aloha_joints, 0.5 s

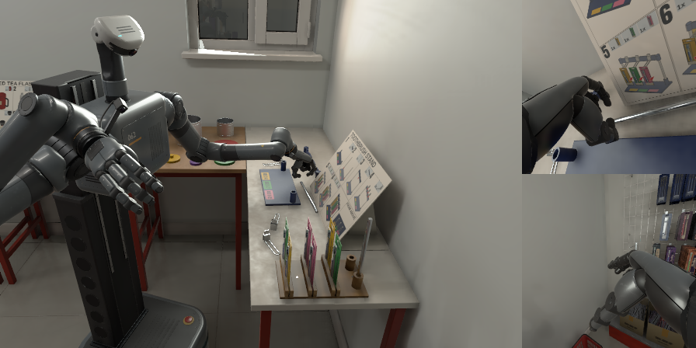R joints -30 66 80 144 -117 82 -97, 392 -375 442, 75 11 -65, 45 -80 39, 96, tips 17 -13 122, 29 106 123, 6 107 125, -18 107 121. L joints 0 36 4 103 7 -76 49, 530 508 43, 4 4 -100, -72 -70 -5, 12, tips 17 -26 108, 26 -66 109, 6 -44 75, -13 -40 67. Torso joints 638. Base. Camera 727 -860 772, -24 85 -47, 96 29 3
[0.006, 0.627, 0.068, 1.792, 0.119, -1.326, 0.854, 0.13, 0.017, -0.026, 0.108, 0.026, -0.066, 0.109, 0.006, -0.044, 0.075, -0.013, -0.040, 0.067, -0.527, 1.144, 1.390, 2.508, -2.035, 1.439, -1.691, 1.00, 0.017, -0.013, 0.122, 0.029, 0.106, 0.123, 0.006, 0.107, 0.125, -0.018, 0.107, 0.121, 0.638, 0.000, 0.000, 0.000]

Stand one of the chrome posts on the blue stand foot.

[-0.011, 0.601, 0.045, 1.734, 0.086, -1.250, 0.869, 0.12, 0.017, -0.027, 0.107, 0.026, -0.066, 0.109, 0.006, -0.044, 0.075, -0.013, -0.041, 0.067, -0.527, 1.143, 1.390, 2.508, -2.034, 1.439, -1.691, 1.00, 0.017, -0.013, 0.122, 0.029, 0.106, 0.124, 0.006, 0.107, 0.125, -0.018, 0.107, 0.121, 0.638, 0.000, 0.000, 0.000]
